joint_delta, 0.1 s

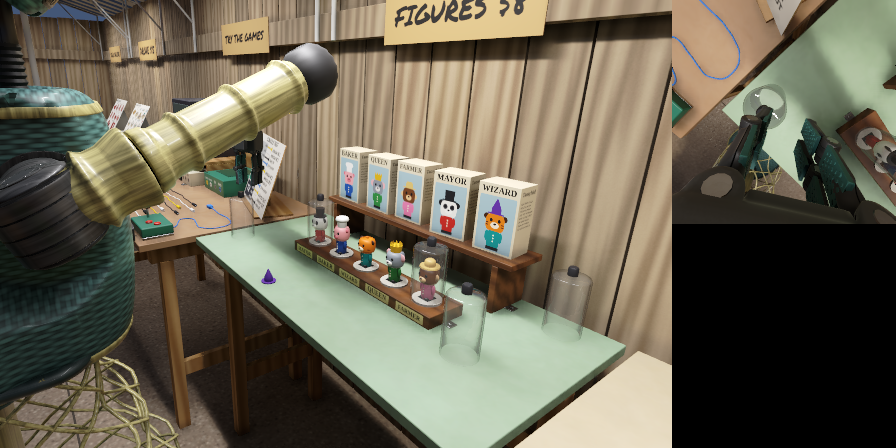R joints 114 -5 79 88 115 79 51, 591 331 198, -1 -1 -100, 60 -80 0, 40. Torso joints 541. Base. Camera 94 -955 505, 51 80 -32, 85 -53 2

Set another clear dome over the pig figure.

R497477499493499485533500
